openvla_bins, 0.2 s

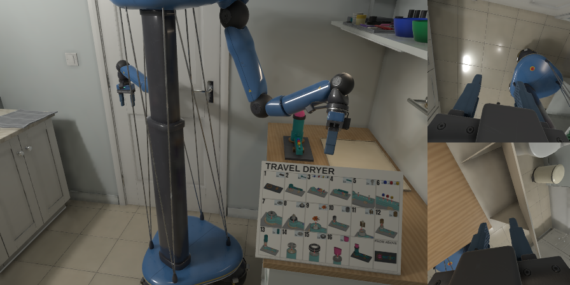R 382 27 1005, -19 98 -1, -33 -7 -94, 36. L -519 -233 1839, 0 91 42, 98 7 -16, 56. Base. Camera 1547, 0 -91 -42

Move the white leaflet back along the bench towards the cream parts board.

121 137 101 130 108 147 97 128 128 128 128 128 128 153 128 128 128
